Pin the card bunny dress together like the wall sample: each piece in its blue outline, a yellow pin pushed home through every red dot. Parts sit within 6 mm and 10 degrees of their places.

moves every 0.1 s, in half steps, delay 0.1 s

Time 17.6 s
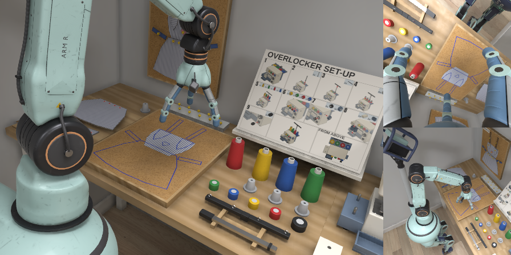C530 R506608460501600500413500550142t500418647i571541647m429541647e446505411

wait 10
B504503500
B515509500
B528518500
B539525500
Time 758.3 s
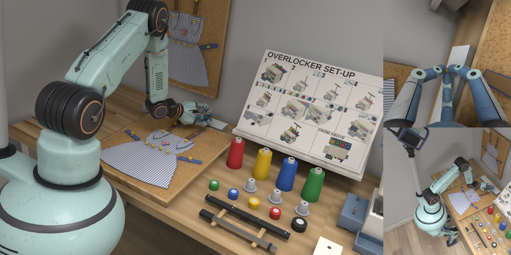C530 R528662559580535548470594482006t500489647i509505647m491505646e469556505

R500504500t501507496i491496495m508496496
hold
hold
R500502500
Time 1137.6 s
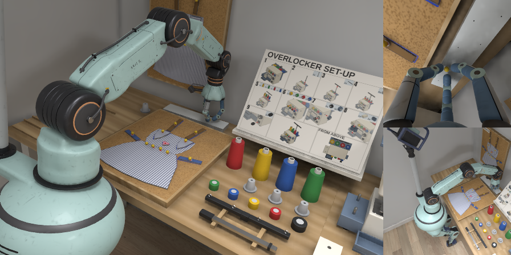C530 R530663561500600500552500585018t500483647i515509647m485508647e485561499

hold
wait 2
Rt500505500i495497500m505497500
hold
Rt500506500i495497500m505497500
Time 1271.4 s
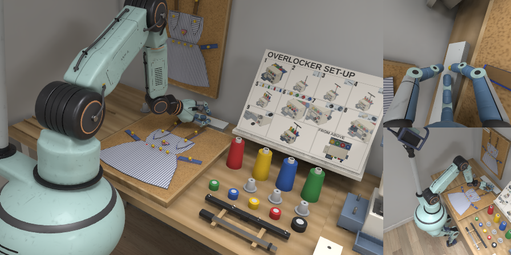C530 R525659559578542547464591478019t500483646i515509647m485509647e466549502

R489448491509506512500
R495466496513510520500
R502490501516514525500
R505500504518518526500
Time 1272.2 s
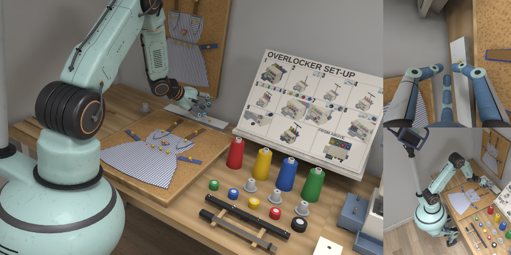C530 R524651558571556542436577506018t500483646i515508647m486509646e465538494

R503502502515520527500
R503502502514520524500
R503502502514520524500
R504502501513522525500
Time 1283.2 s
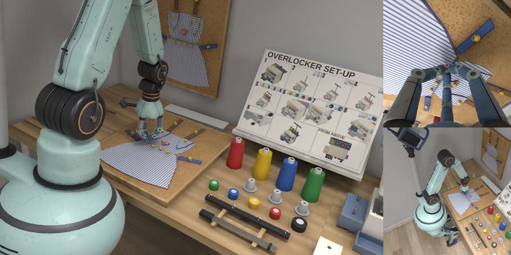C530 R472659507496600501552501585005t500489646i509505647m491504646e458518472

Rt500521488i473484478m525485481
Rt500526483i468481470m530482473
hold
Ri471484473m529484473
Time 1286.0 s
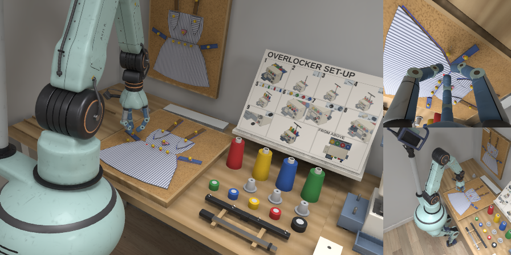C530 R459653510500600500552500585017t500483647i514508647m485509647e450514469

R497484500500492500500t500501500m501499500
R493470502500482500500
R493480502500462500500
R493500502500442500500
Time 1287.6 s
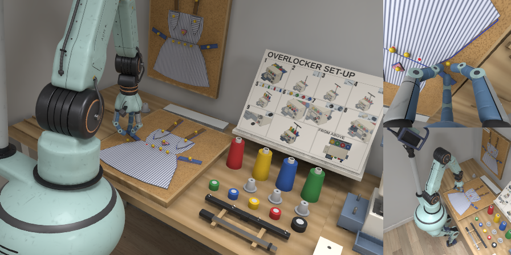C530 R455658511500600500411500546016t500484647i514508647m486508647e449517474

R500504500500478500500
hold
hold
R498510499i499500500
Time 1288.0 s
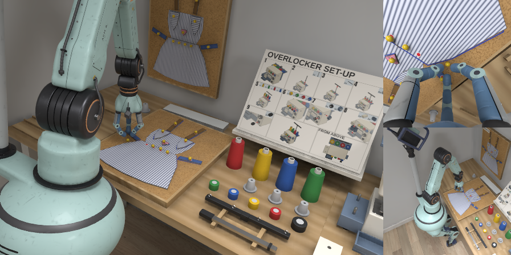C530 R455658511500600500407500537016t500484647i514508647m486508647e449517474

R498518499
R500520497
R500518497
R500514497
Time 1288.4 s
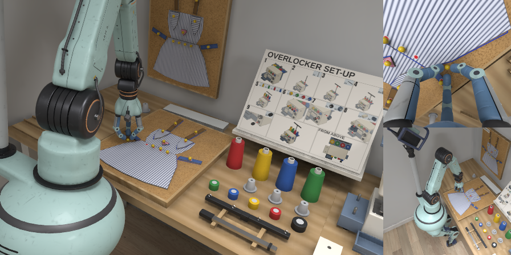C530 R454662511500600500407500537016t500484647i513508647m486508647e450519477

R500510500
hold
R500502500
hold
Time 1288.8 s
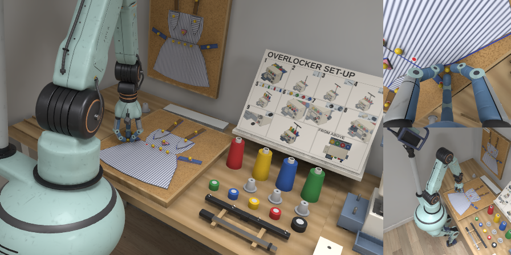C530 R454664511500600500407500537016t500484647i513508647m486508647e450520479

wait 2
R497500500
R496500502
R495500504
R495500504
R493500502
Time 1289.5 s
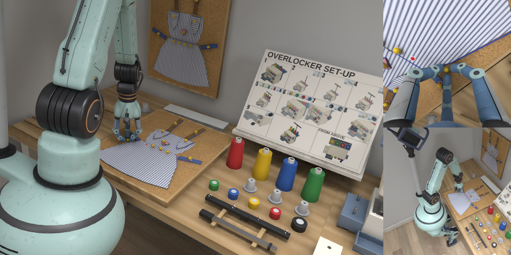C530 R453664511500600500407500537016t500484647i513508647m486508647e450520479

R492500504
R490500503
R490500503
R492500504
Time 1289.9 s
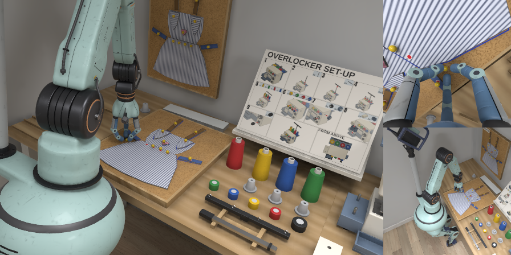C530 R451664512500600500407500537016t500484647i513508647m486508647e449520479

R492500504
R493500502
R493500502
hold
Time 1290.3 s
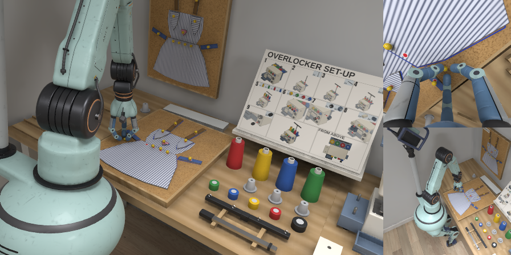C530 R450664512500600500407500537016t500484647i513508647m486508647e448520480

hold
hold
R503500500498502499500t500499500i501500500
R505500496498506499500
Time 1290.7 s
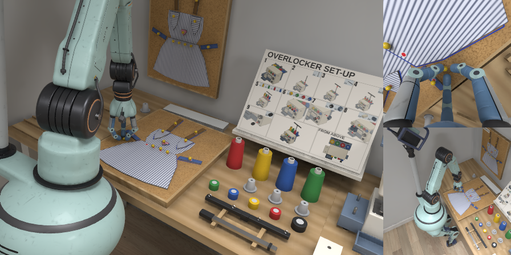C530 R450664512500600500407500538016t500484647i513508647m486508647e448520480

R505500496500508500500
R504500498502508501500
R503500500
hold
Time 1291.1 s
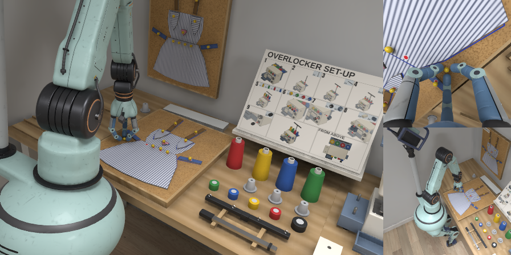C530 R451664512500600500409500542017t500483647i514508647m486508647e449520480

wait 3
R500502500
R500504500
R500504500
R500504500
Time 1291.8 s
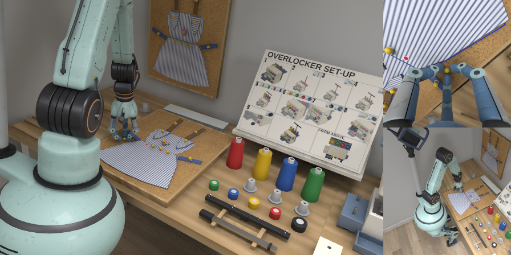C530 R451664512500600500409500542017t500483647i514508647m486508647e449520480

R500504500
hold
R500502500m499501500
R500504500
R500500500
hold
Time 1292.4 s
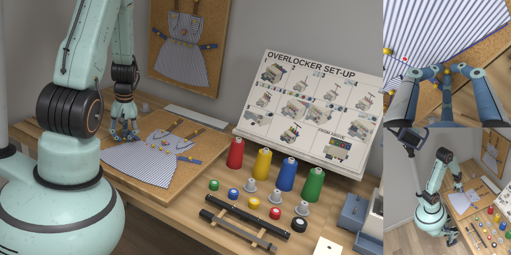C530 R451665512500600500409500542017t500483647i514508647m486508647e449521480

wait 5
Rt500505500i496498500m504498500
R500500503
Rt500505500i495497500m504497500
Rt500505500i495497500m505497500
Rt500505500i495497500
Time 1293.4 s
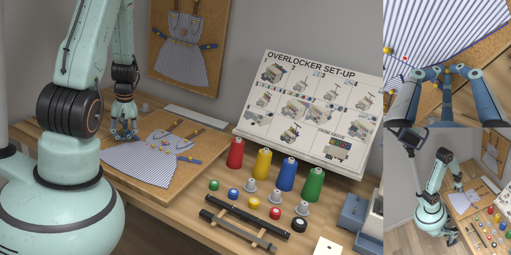C530 R451665512500600500409500542009t500488647i511506647m489506647e449521481

Rt500502499i497498498m503498498
Rt500505497i493496495m507496495
Rt500507495i490494493m510495493
Ri491495494m509495495
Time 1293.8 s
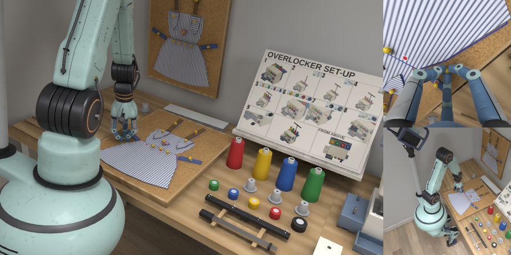C530 R451665512500600500409500542006t500489647i509505647m490506646e449521481

hold
Rt500506497
hold
hold
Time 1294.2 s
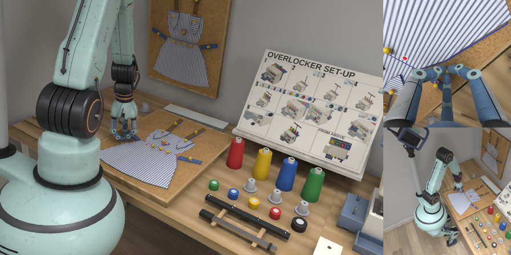C530 R451665512500600500409500542005t500490646i509505646m490505646e449521481

R500498500
R500492500
R502478501500498497500
R508466503501496496500
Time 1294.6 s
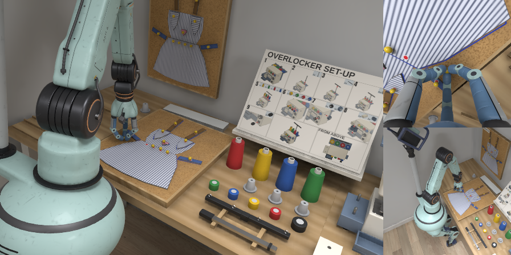C530 R451662512501600500409501542005t500490646i509505646m490505646e448519479

R523470513505488491500
R539482522508478486500
R545488530508472483500
R548488529506472482500
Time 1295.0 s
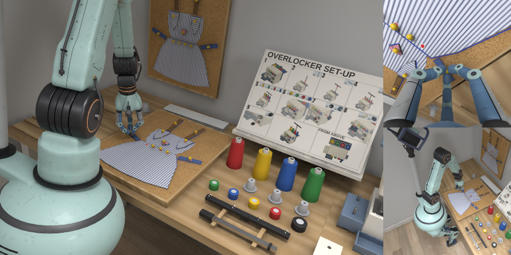C530 R458657517509599506404507528005t500490646i509505646m490505646e448517475

R548488529506472479500
R550488531507472478500
R548488529504474478500
R548488529504474478500
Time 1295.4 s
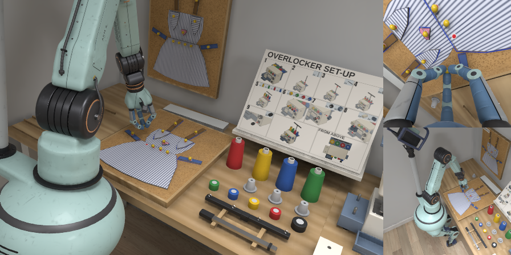C530 R469655524522597513403521509005t500490646i509505646m490505646e449517475

R550488531504474478500
R550488531503474477500
R548490532501474476500
R550492533502476474500
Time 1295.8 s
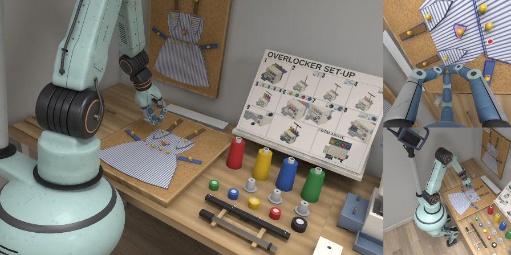C530 R480652531535592520408537490005t500490646i509505646m490505646e451519477

R553494533504478472500
R557498534505480471500
R559502535504482468500
R561506539504484468500
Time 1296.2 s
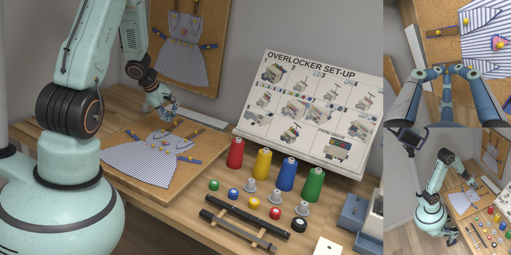C530 R493652538550582529420556478005t500490646i509505646m490505646e453523482

R562510540507486468500
R563514539510490467500
R562518540510492467500
R564518542511492466500
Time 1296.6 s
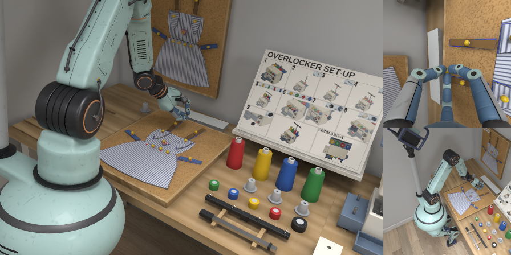C530 R507654547565566538437574476005t500490646i509505646m490505646e458532491

R565520540511492466500
R566520538510494465500
R563520536508496466500
R559520535509496469500
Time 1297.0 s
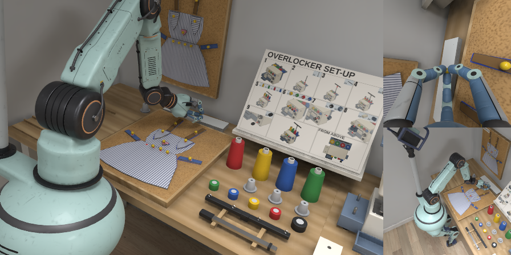C530 R522658556577546545459589480005t500490646i509505646m490505646e465547501

R545520527507496475500
R529518515505498484500
R514510505
R504502501500500497500i492496496m509496495
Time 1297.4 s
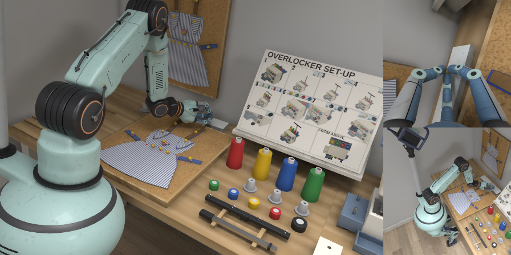C530 R529661561581534548470594483005t500490646i509505646m490505646e469556505

R500500500
hold
hold
hold
R500504500
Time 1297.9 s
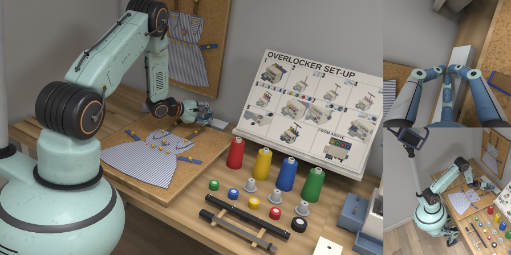C530 R529661561581534548471594482005t500490646i509505646m491506646e469557506

R500508500
hold
hold
hold
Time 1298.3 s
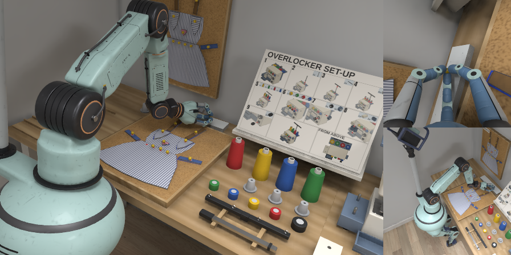C530 R529662561581534548471594482005t500490646i509505646m491506646e469557506

hold
R500502500
hold
R500502500
hold
R500502500
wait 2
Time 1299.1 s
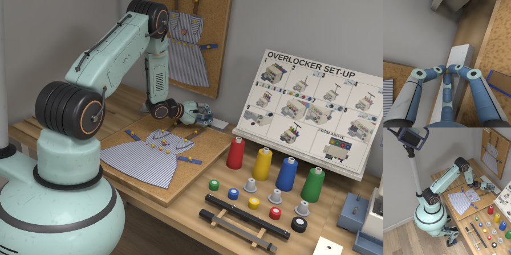C530 R529662561581534548471594482005t500490646i509505646m491506646e469558506

hold
R500502500
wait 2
R500502500
hold
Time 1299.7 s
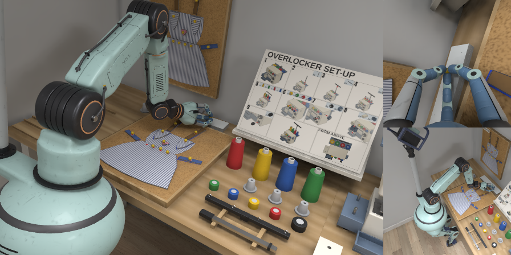C530 R529663561581534548471594482005t500490646i509505646m491506646e469558506

hold
hold
R500502500
hold
hold
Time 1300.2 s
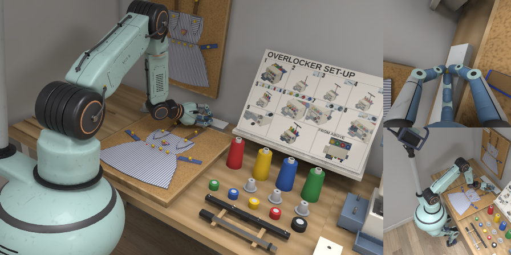C530 R529663561581534548471594482005t500490646i509505646m491506646e469559506

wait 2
R500502500
R498504499500500503500
hold
R498502499498500503500
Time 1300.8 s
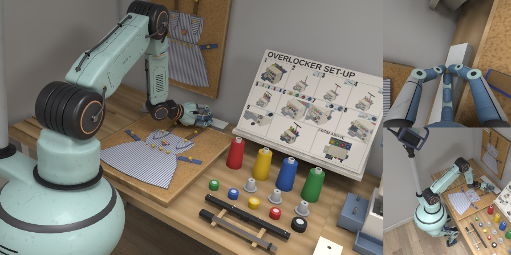C530 R528664560581535548470594482005t500490646i509505646m491506646e469559506

R497502500496500505500
R498502499497500508500
R500502500497500508500
R500500500496500505500
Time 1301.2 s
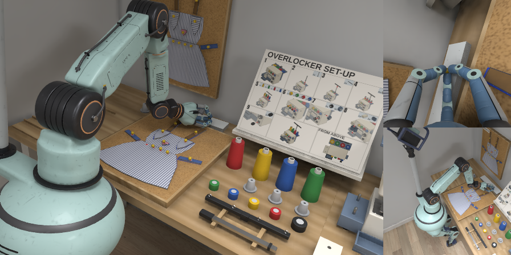C530 R528664560579539547466592480005t500490646i509505646m491506646e469557505

R500500500498500503500
hold
hold
Rt500504498i493497497m506496497
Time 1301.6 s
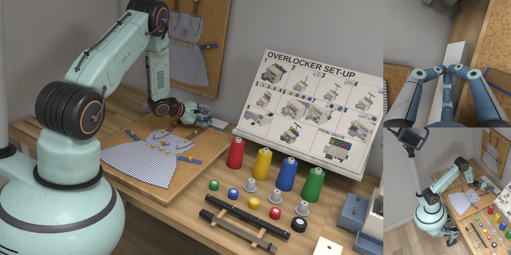C530 R528664560578541546464591479005t500490646i509505646m491506646e469556505

R500498500t500501499i498499499m502499499
Rt500499500i501500500m499501500
R498498499t500497500i503502500m497502500
R491494495t500495500i504503500m496503500
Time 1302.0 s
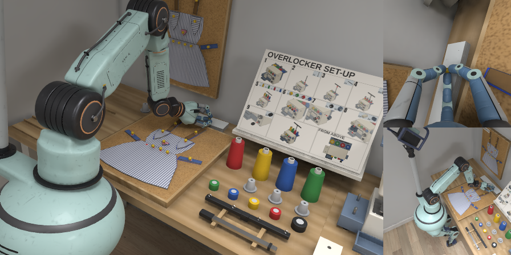C530 R528664560578541546464591479008t500488646i511506647m490506646e469556505

R485484491t500494500i505503500m495503500
R483468489m496502500
R483454489502500501500t500499500i501501500m499500500
R485448491505502506500
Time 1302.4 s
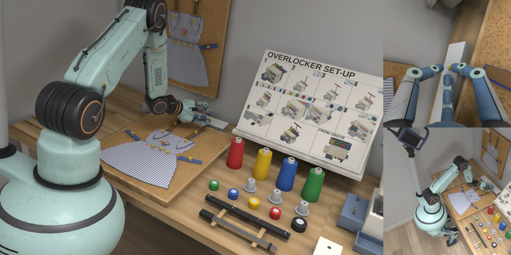C530 R525659558578541547464591479019t500483646i515509647m485509646e466549502

R488450493509506512500
R495468496513512520500
R502490501516514525500
R505500504518516526500
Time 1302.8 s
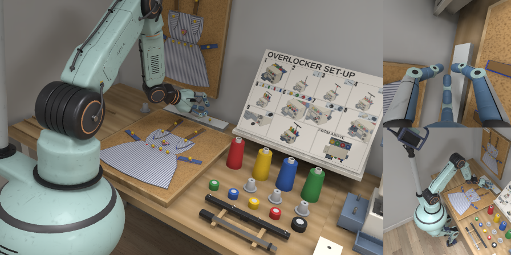C530 R523651557576547545453588489018t500483646i515509647m486509646e464541497

R505502504518518526500
R503500502515518527500
R503502502515518527500
R504502501516518525500
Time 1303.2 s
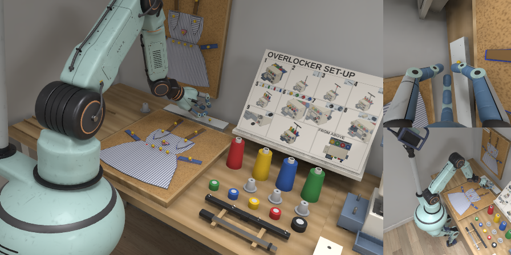C530 R524651558571556542436577506017t500483646i514509647m486509646e465538495

R504502501516518525500
R504502501515520527500
R505502504515522527500
R505502504513522525500
